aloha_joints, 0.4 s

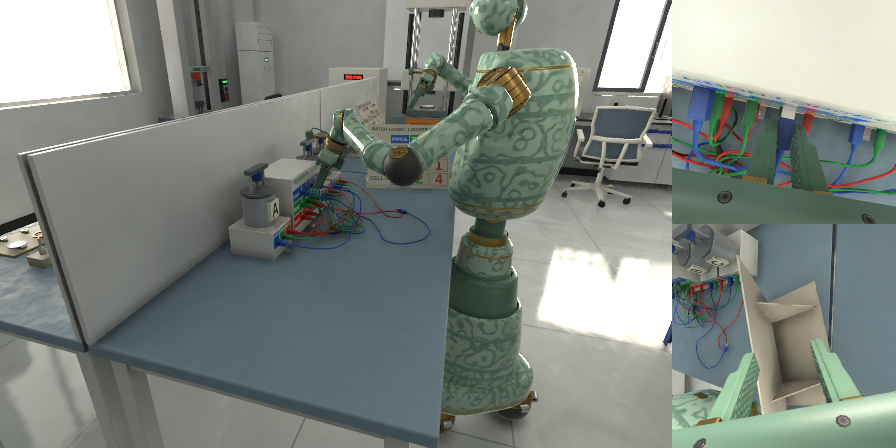R joints -15 68 51 106 -111 121 141, 353 -458 314, 35 55 -75, 26 -83 -49, 50. L joints 54 41 -51 105 79 -109 83, 537 230 133, 40 1 -92, 1 -100 0, 14. Torso joints 386. Base. Camera 131 1314 499, 28 -87 -40, -95 -31 1
[0.935, 0.708, -0.896, 1.825, 1.382, -1.900, 1.446, 0.13, -0.260, 1.184, 0.894, 1.857, -1.939, 2.104, 2.461, 0.46, 0.386, 0.000, 0.000, 0.000]

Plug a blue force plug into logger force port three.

[0.939, 0.700, -0.895, 1.806, 1.377, -1.893, 1.433, 0.00, -0.258, 1.186, 0.891, 1.856, -1.938, 2.102, 2.462, 0.46, 0.386, 0.000, 0.000, 0.000]
